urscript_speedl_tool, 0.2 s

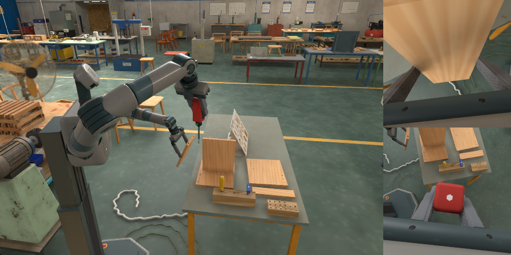R 31 436 1054, 24 87 44, 88 0 -48, 42. L -68 1031 1724, 38 93 0, -43 18 -88, 125. Base. Camera 1220, -1 44 90, 100 1 0

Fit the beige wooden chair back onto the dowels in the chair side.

speedl(in_tool([0.000, 0.000, 0.000, 0.00, 0.00, 0.00]), a=5) # right
rq_move(192) # right
speedl(in_tool([0.226, 0.095, 0.016, 0.00, 0.63, -0.51]), a=5) # left
rq_move(27) # left
set_base([0.000, 0.000, 0.00])
